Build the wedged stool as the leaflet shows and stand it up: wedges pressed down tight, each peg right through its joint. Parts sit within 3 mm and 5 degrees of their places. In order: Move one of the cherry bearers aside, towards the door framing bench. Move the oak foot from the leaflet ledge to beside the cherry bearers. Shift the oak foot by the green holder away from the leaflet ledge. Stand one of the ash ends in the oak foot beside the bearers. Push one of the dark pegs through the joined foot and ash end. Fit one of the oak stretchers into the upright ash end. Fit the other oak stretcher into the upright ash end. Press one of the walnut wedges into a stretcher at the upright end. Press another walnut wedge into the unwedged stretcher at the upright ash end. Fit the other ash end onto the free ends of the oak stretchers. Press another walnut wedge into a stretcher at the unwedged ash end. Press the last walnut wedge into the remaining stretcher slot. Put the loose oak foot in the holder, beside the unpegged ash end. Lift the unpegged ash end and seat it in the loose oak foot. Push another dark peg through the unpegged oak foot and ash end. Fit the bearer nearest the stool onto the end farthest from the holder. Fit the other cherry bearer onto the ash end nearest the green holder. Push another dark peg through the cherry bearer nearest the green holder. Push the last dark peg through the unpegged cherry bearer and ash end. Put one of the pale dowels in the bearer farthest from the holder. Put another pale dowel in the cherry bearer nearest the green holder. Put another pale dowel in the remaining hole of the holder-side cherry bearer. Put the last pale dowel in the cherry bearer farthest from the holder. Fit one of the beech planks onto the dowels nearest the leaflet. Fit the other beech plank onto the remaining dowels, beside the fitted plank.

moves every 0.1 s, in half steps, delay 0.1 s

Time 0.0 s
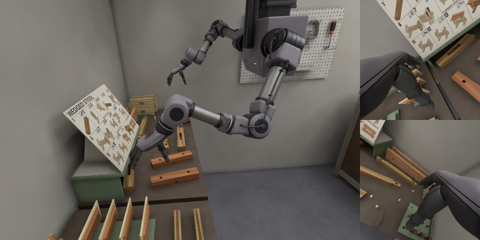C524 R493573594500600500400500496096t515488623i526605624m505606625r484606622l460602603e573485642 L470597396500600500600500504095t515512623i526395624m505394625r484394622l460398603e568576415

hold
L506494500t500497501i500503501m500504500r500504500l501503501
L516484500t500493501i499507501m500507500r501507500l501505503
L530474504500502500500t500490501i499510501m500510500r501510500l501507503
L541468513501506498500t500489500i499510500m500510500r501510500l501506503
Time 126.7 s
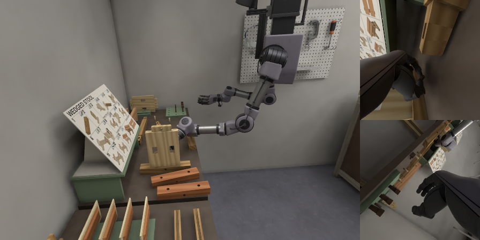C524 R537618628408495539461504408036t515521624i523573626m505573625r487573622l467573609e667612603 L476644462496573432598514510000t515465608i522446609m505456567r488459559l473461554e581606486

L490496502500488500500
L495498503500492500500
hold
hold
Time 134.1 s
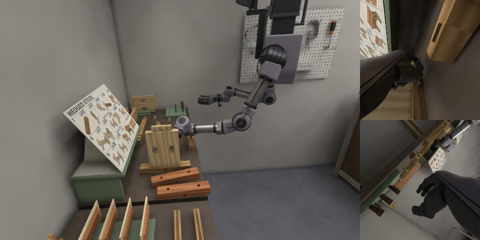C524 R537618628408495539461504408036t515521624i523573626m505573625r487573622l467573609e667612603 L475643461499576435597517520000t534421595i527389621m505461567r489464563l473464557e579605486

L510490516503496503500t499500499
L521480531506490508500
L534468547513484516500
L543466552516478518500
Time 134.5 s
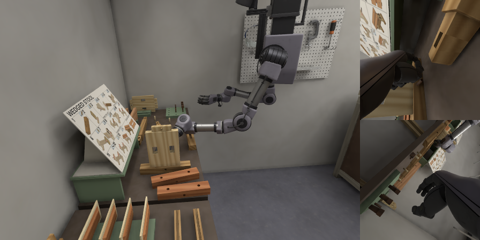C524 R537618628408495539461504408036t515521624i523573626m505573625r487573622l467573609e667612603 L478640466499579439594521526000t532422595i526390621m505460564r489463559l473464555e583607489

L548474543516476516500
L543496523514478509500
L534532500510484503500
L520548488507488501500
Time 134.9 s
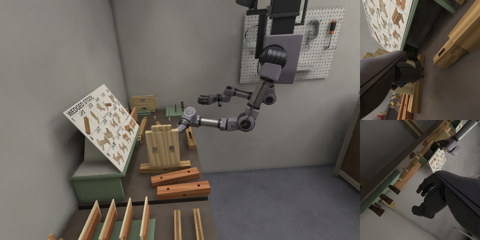C524 R537618628408495539461504408036t515521624i523573626m505573625r487573622l467573609e667612603 L488637474500585448586526543000t532422595i526390621m505460564r489463559l473464555e589609492

L512546489
L502530494501498498500
hold
L500502500
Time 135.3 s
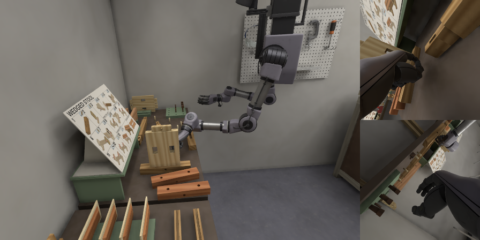C524 R537618628408495539461504408036t515521624i523573626m505573625r487573622l467573609e667612603 L490646472502587450585525547000t532422595i526390621m505460564r489463559l473464555e590609491

hold
hold
L499500489
L500498479
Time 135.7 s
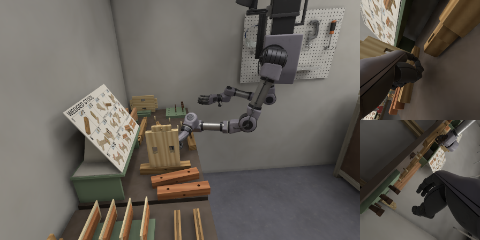C524 R537618628408495539461504408036t515521624i523573626m505573625r487573622l467573609e667612603 L490646471502587450585525547000t532422595i526390621m505460564r489463559l473464555e590609491

L501498474
L501500477
L501500480
L501500480
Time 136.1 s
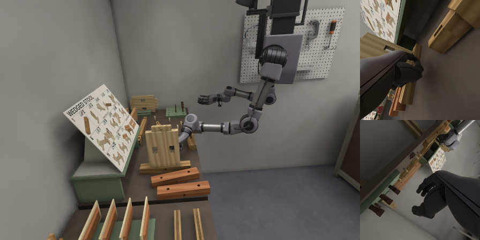C524 R537618628408495539461504408036t515521624i523573626m505573625r487573622l467573609e667612603 L490645466502587450585525547000t532422595i526390621m505460564r489463559l473464555e590609486

L500500482
L501500483
L501500483
L501500483
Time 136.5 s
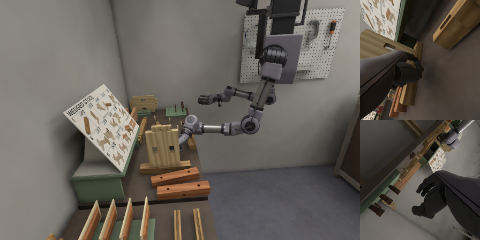C524 R537618628408495539461504408036t515521624i523573626m505573625r487573622l467573609e667612603 L490645462502587450585525547000t532422595i526390621m505460564r489463559l473464555e590609483

L500500484
L501500490
L500500500
L499500510
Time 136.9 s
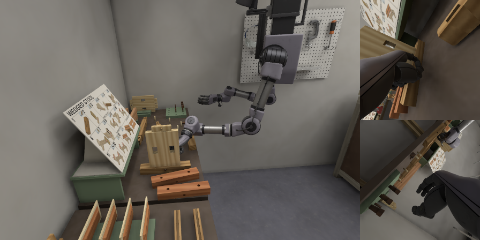C524 R537618628408495539461504408036t515521624i523573626m505573625r487573622l467573609e667612603 L490645460502587450585525547000t532422595i526390621m505460564r489463559l473464555e591609482

L499500520
L498500524
L499500517
hold
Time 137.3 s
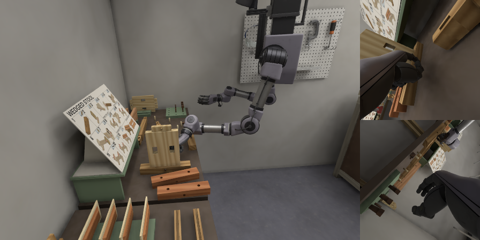C524 R537618628408495539461504408036t515521624i523573626m505573625r487573622l467573609e667612603 L490645464502587450585525547000t532422595i526390621m505460564r489463559l473464555e590609485

hold
hold
R497502500497498497500t500499500i500501500m500501500r500501500l500502500 L499496504
R496504502491498495500t500495500i500504500m500505500r500505500l499505500 L499488510
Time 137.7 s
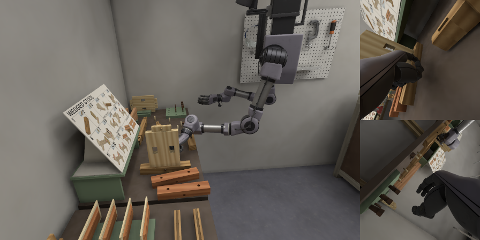C524 R537619628408496538462504408036t515521624i523573626m505573626r487573622l466573609e667612604 L490645464502587450585525547000t532422595i526390621m505460564r489463559l473464555e590609485

R492504504482496490500t500492500i501508500m500508500r499508500l498508500 L507466514503498503500
R489508501476494485500t500492500m500507500 L518444510508494506500
R487510503471494481500l499504500 L533426504514490509500
R487510503470496480500t500498500 L549418497519488511500
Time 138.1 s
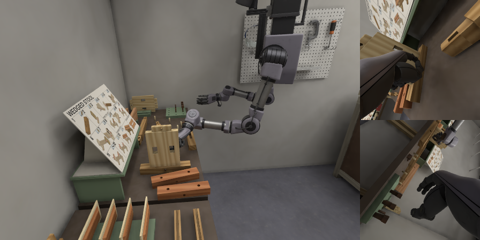C524 R535621628407511534465492407053t515513624i524580626m505581626r486581622l465581609e664613606 L494634467500589455582526552000t532422595i526390621m505460564r489463559l473464555e593610484

R489510504468496479500r500501500 L562422495521488512500
R491510505468498479500 L569436492516492508500
R491508508471500478500 L572464482503500500500
R491508508471500478500 L577490468491504492500
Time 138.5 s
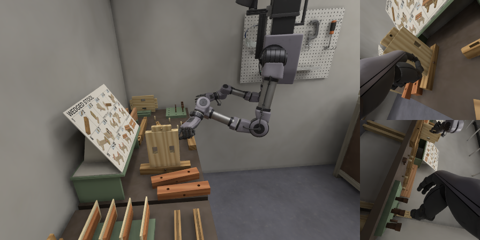C524 R533624629410533527464476410053t515512624i524581626m505581626r486582622l465582609e659613609 L508621465496593465577525558000t532422595i526390621m505460564r489463559l473464555e603610474

R494508508470502477500 L578506456482508487500
R495506509472504477500 L570514457479512485500
R495506509472504477500 L551512467482510487500
R494504510472506477500 L534508479488506493500
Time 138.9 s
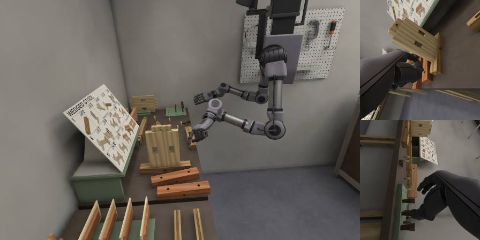C524 R532626630418554519457463418053t515512624i524581626m505581626r486582622l465582609e655613612 L523622456501588452584525549000t532422595i526390621m505460564r489463559l473464555e617607463

R494504513474506475500 L515504492495502496500
R494504513474508475500
R495502512475510479500
R497500510477510481500
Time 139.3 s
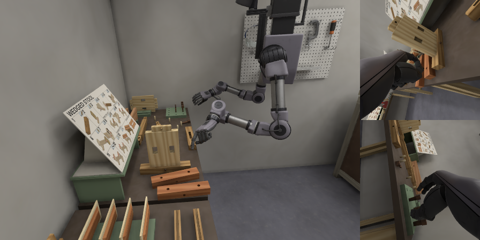C524 R531627633430570511445456429053t515512624i524581626m505581626r486582622l465582609e650612615 L525623454502587450585525547000t532422595i526390621m505460564r489463559l473464555e619606461

R499500510483508483500
R499500507489506488500 L500500500
hold
hold
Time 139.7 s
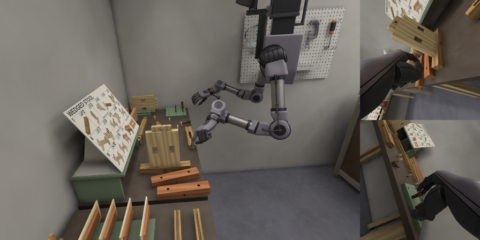C524 R531628634437577507438455436053t515512624i524581626m505581626r486582622l465582609e648612617 L525623454502587450585525547000t532422595i526390621m505460564r489463559l473464555e619606461

hold
hold
B500503504
B500510514
B500520529
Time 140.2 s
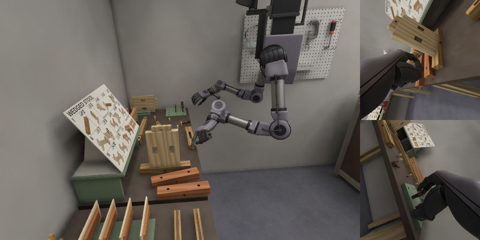C524 R530628633437577507439455435053t515512624i524581626m505581626r486582622l465582609e646612615 L526623453503587450584525548000t532422595i526390621m505460564r489463559l473464555e620606459

B500531545
B500538556
B499544564
B498548569
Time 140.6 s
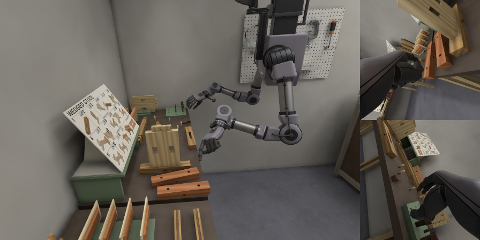C524 R514628602436577497449455427053t515512624i524581626m505581626r486582622l465582609e630612599 L536623423510587451576525560000t532422595i526390621m505460564r489463559l473464555e629606441

B498548568
B499545566
B499540559
B499534551
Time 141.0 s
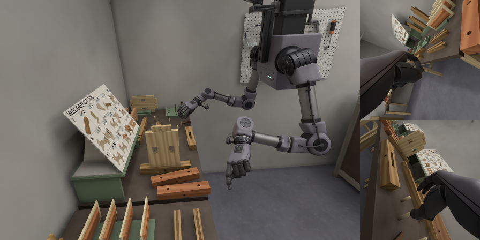C524 R499628553438577484465455418053t515512624i524581626m505581626r486582622l465582609e614612576 L558623383520587455562525574000t532422595i526390621m505460564r489463559l473464555e645606420

B500525537
B500516523
hold
hold
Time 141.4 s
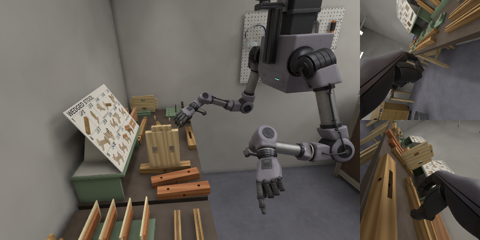C524 R496628529440577478473455415053t515512624i524581626m505581626r486582622l465582609e609612566 L571623366524587457555525580000t532422595i526390621m505460564r489463559l473464555e652606414

hold
hold
hold
hold
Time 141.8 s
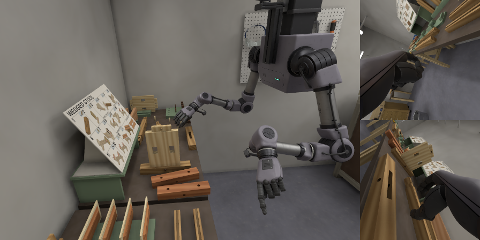C524 R496628531440577478473455415053t515512624i524581626m505581626r486582622l465582609e609612567 L571623367524587456555525580000t532422595i526390621m505460564r489463559l473464555e652606414

L500500500
hold
hold
hold
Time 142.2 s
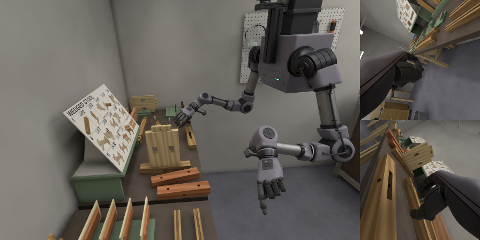C524 R496628531440577478473455415053t515512624i524581626m505581626r486582622l465582609e609612566 L571623367524587456555525580000t532422595i526390621m505460564r489463559l473464555e652606414

R493500502498502496500
R486502504496504492500
R474502507494506482500
R464502509491510474500
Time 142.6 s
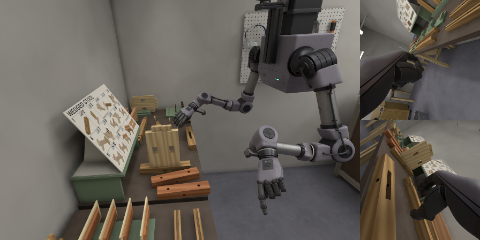C524 R495628531443579478469455416053t515512624i524581626m505581626r486582622l465582609e605611566 L571623367524587456555525580000t532422595i526390621m505460564r489463559l473464555e652606414

R457498511488514471500
R457498511489516470500
R458496512489516470500
R458490512489516470500
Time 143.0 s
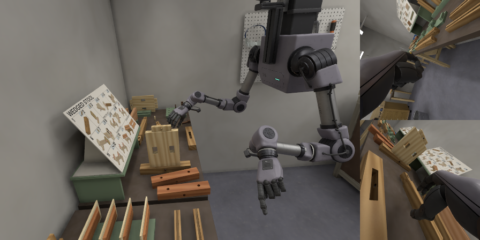C524 R486628533460588475451457424053t515512624i524581626m505581626r486582622l465582609e593608566 L571623367524587456555525580000t532422595i526390621m505460564r489463559l473464555e652606414

R459488515489516470500
R460486513490518471500
R462484515490520471500
R463482513489520473500
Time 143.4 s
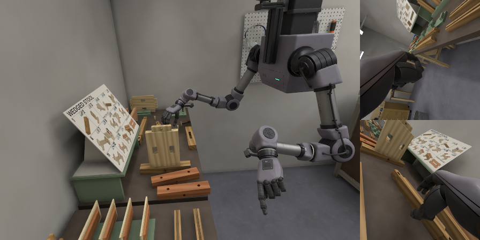C524 R478626536478593472433464435053t515512624i524581626m505581626r486582622l465582609e581603565 L571623367524587456555525580000t532422595i526390621m505460564r489463559l473464555e652606414

R464480515489520473500
R464478515489520473500
R464482512489520473500
R467490509489520473500
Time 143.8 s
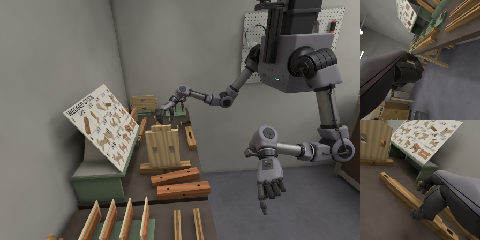C524 R470622539493594465417475450053t515512624i524581626m505581626r486582622l465582609e570596565 L571623367524587456555525580000t532422595i526390621m505460564r489463559l473464555e652606414

R469504503489520475500
R471516497489520475500
R475524492491520474500
R479524490491518477500
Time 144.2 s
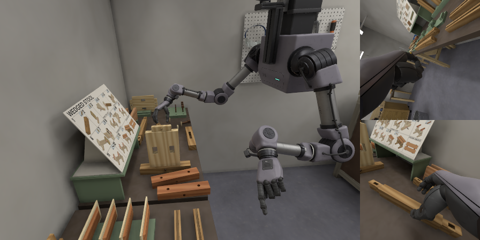C524 R464623539506590457407490465053t515512624i524581626m505581626r486582622l465582609e562590562 L571623367524587456555525580000t532422595i526390621m505460564r489463559l473464555e652606414

R485518493493514484500
R491512495496510489500
hold
R500502500
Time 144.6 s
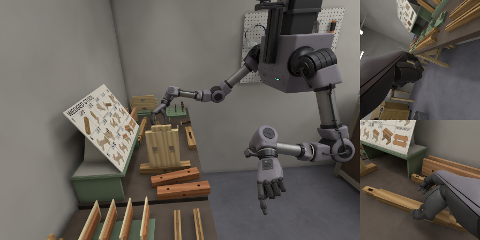C524 R461627538513587452403500474053t515512624i524581626m505581626r486582622l465582609e559587560 L571623367524587456555525580000t532422595i526390621m505460564r489463559l473464555e652606414

R500502500500500500500
hold
R500498500
hold
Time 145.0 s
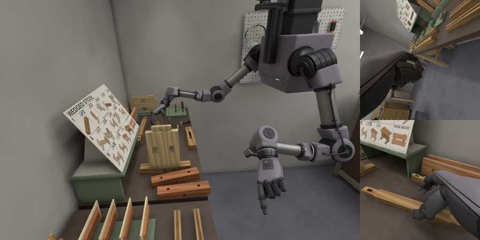C524 R461627537513587452403500474053t515512624i524581626m505581626r486582622l465582609e559587560 L571623367524587456555525580000t532422595i526390621m505460564r489463559l473464555e652606414

R500502500
R501510496
R505520488
R507538480
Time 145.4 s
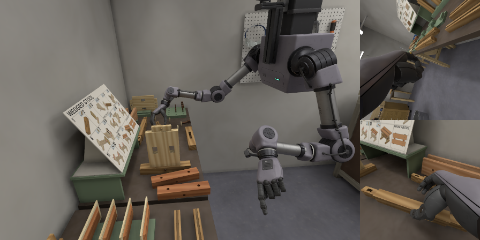C524 R462628537513587452403500474053t515512624i524581626m505581626r486582622l465582609e559588559 L571623367524587456555525580000t532422595i526390621m505460564r489463559l473464555e652606414

R508548475
R508546475
R507536480
R503524487
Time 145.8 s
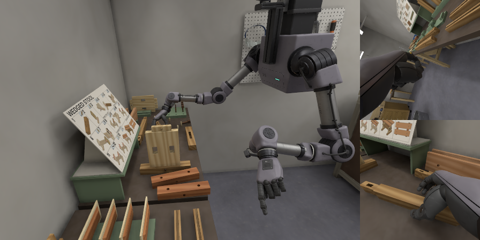C524 R463638532513587452403500474053t515512624i524581626m505581626r486582622l465582609e560589556 L571623367524587456555525580000t532422595i526390621m505460564r489463559l473464555e652606414

R502516491
hold
R501502498
hold
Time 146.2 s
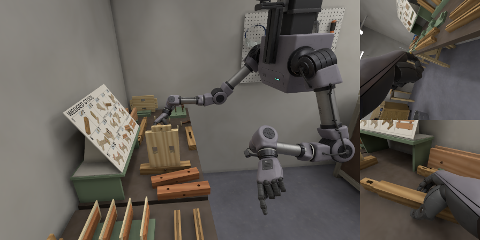C524 R464640530513587452403500474053t515512624i524581626m505581626r486582622l465582609e561589555 L571623367524587456555525580000t532422595i526390621m505460564r489463559l473464555e652606414

hold
Rt500502500i500498500m500498500r500498500l500498500
Rt500505500i500495500m500495500r500495500l501495500
Rt500505500m500495500l501495500
Rt500505500i499494500m500495500r500495500l501495500
Rt500504500i499494500m500495500r500495500l501495500
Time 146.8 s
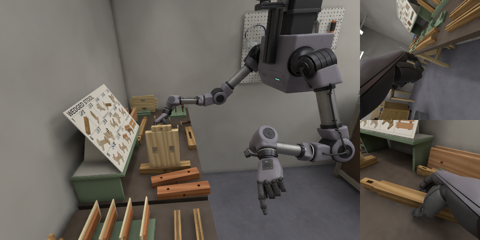C524 R464640530513587452403500474044t515517624i523576626m505576626r487577622l466577609e561589555 L571623367524587456555525580000t532422595i526390621m505460564r489463559l473464555e652606414

Rt500504500i499493500m500495500r500495500l501495500
Rt500504500i499493500m500494500r500495500l501495500
Rt500504500i499493500m500494500r500495500l501495500
Rt500504500i500498499m500494500r500495500l501495500
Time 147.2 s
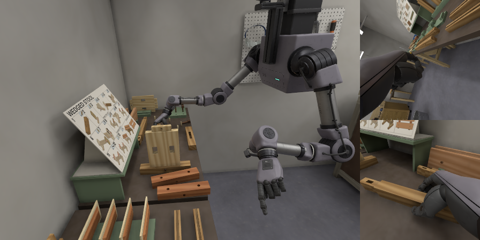C524 R464640530513587452403500474033t515521624i522569626m505570626r487571622l467571609e561589555 L571623367524587456555525580000t532422595i526390621m505460564r489463559l473464555e652606414

Rt500504500m500494500r500495500l501495500
Rt501506499i499493499m500498499r501493500l501494500
Rt502518495i499487497m500496497r501493500l501494500
R500502500t503530490i499482495m500493496r500495498l500499500
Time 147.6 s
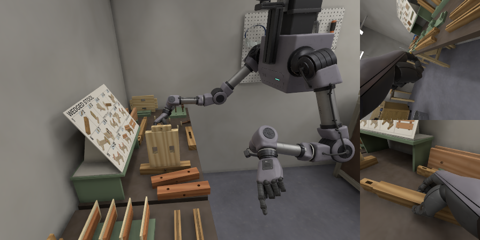C524 R464640530513587452403500474028t515522625i522565626m505566626r488565622l468565609e561589555 L571623367524587456555525580000t532422595i526390621m505460564r489463559l473464555e652606414

Rt503534488i499483494m500493497r500494498l500498500
Rt503534488i499482494m500493498
Rr500496499
Rr500495498l500497499
Rt503533488l500497499
hold
Rr500496499l499499500
Lt500507508i500501501m500501504r500500501
Lt497528524i500502502m500500523r501503514l501502505
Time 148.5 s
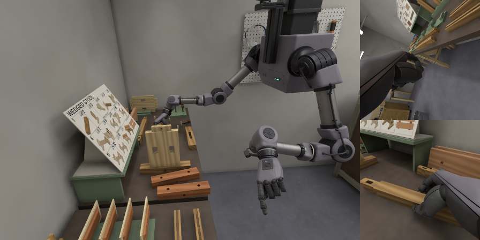C524 R464640530513587452404500474026t515524624i522564626m505565625r488565622l468564609e561589555 L571623367524587456555525580000t532422595i526390621m505460564r489463559l473464555e652606414

Rl499498500 Lt491556531i499505503m500474552r500491545l501501527
Rr500495498l499498500 Lt486577520i499505503m500441554r497453560l496478550
Rl499498500 Lt486556507i500502502m500443534r495436545l488439543
Rl499497499 Lt491537496m500465508r496449517l487435518
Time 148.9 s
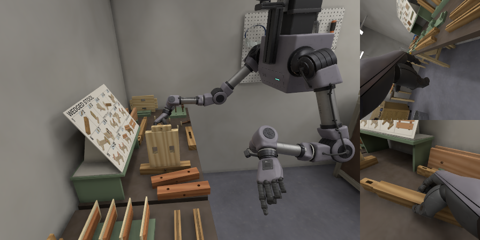C524 R464640530513587452404500474026t515524624i522564626m505565625r488565622l468564610e561589555 L571623367524587456555525580065t522489628i526394624m505422624r488438617l472456598e652606414

Rm500494498r500496499l499497499 Lm500482499r498477500l492461498
Rl499498500 Lr499486498l497485495
Rl498499500 Lt499503499
R500500500l498499500 L499500502t499498501i500502501m500502500r500500499l501506503
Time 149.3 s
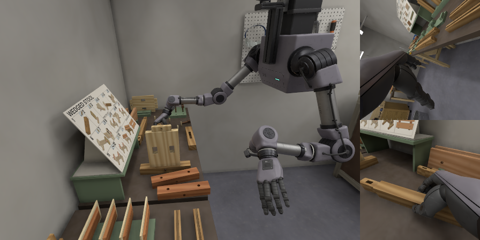C524 R464640530513587452404500474026t515524624i522564626m505565625r488565622l468564609e561589555 L571623367524587456555525580095t516512623i526396625m505395625r484397622l461400604e652606414

R500494500l499498500 L492498504503504500500t499495501i499506501m500507500r501508499l502510504
R500486500r500495498l498498500 L481494510507508501500t500491501i499509500m500510500r501511500l502510504
R498470499l498498500 L463488519512516502500t500490501i499509500m500511500r501510500l502508502
R496454499l498498499 L448482527516524503500t500490500i499509499m500511500r501510500l502508501
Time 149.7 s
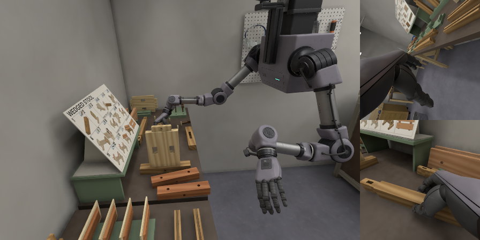C524 R464639530513587452403500474026t515524624i522565626m505565625r488565622l468565610e561590555 L568622368522588459558522578085t515505624i525404626m505403625r485405622l463410609e649607414

R490444497498504499500r500496499l498498499 L441476534519528505500t500490500i499509500m500511500r501510500
R483444489498508499500l498498500 L439472538518530507500t500489500i499510500m500511500r501510500l501505500
R472450477501512498500l498500500 L441470539515532507500t500489500i499511500m500511500r501506500l501505500
R468456470501516498500l498499500 L440466541515534507500t500490500i500505500m500505500r500505500
